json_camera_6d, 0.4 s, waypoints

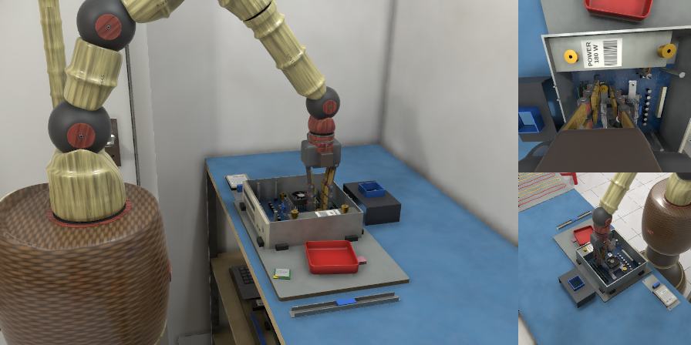R 155 87 1415, 1 92 39, -97 10 -21, 21. Camera 686, 1 -92 -39
{"arm": {"position": [0.155, 0.087, 1.415], "rotation": [0.236, 0.378, -0.896, -0.972, 0.097, -0.215], "gripper": 0.021}}

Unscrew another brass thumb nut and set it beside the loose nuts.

{"arm": {"position": [0.164, 0.095, 1.399], "rotation": [0.243, 0.376, -0.894, -0.970, 0.089, -0.226], "gripper": 0.021}}
